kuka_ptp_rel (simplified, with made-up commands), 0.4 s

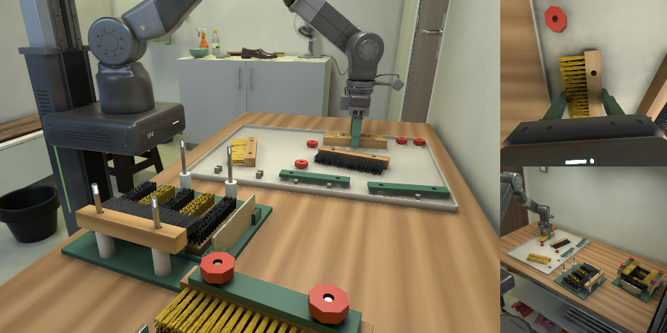R joints -16 63 64 0 53 11, 675 113 21, 0 0 -100, 9 -100 0, 64. Torso joints 434. Base. Camera 693 -799 301, -30 88 -38, 95 32 -1

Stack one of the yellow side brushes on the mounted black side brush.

PTP_REL {A1 1.41, A2 -4.31, A3 2.31, A4 -0.04, A5 2.04, A6 -1.14}
GRIP(53.6)
